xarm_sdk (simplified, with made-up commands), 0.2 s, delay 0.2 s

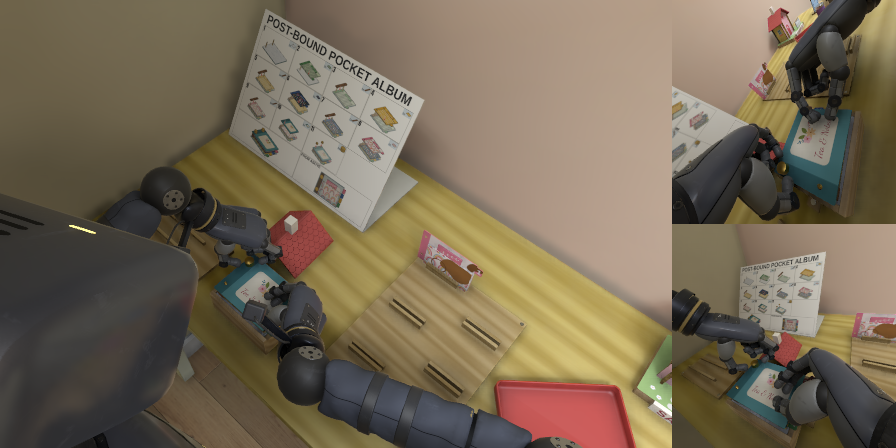R 405 103 89, 8 70 -71, 100 -10 1, 8, tips 15 35 124, 23 58 126, 6 58 125, -10 40 66, -21 39 60. L 467 181 69, 0 0 -100, -55 84 0, 16, tips 17 -25 107, 18 -69 107, 6 -43 73, -10 -40 65, -22 -40 57. Base. Camera 61 -177 896, 54 26 -80, 45 -89 2
right.set_servo_cartesian([404.9, 102.8, 89.4, 179.1, -45.1, 85.0])
right.set_gripper_position(71)
right.move_thumb(15.0, 35.2, 124.0)
right.move_index(23.4, 58.2, 125.7)
right.move_middle(6.4, 58.1, 125.4)
right.move_ring(-9.8, 40.4, 66.4)
right.move_little(-21.3, 39.4, 59.9)
left.set_servo_cartesian([466.8, 180.5, 69.3, 180.0, 0.3, -147.0])
left.set_gripper_position(146)
left.move_thumb(17.4, -24.5, 106.8)
left.move_index(17.5, -68.7, 107.4)
left.move_middle(6.3, -43.4, 73.3)
left.move_ring(-10.3, -40.4, 64.5)
left.move_little(-22.2, -40.4, 56.9)
base.move(0.0, 0.0, 0.0)

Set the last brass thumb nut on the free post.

right.set_servo_cartesian([405.2, 102.7, 84.8, 179.9, -44.8, 84.3])
right.set_gripper_position(93)
right.move_thumb(15.0, 35.0, 124.0)
right.move_index(23.3, 58.1, 125.0)
right.move_middle(6.3, 62.8, 126.9)
right.move_ring(-9.8, 40.4, 66.7)
right.move_little(-20.8, 39.4, 59.7)
left.set_servo_cartesian([468.2, 182.7, 77.5, 180.0, 0.2, -146.2])
left.set_gripper_position(147)
left.move_thumb(17.3, -24.5, 106.8)
left.move_index(17.5, -68.8, 107.3)
left.move_middle(6.3, -43.8, 74.1)
left.move_ring(-10.3, -40.4, 66.4)
left.move_little(-21.5, -39.9, 58.7)
base.move(0.1, 0.0, 0.0)
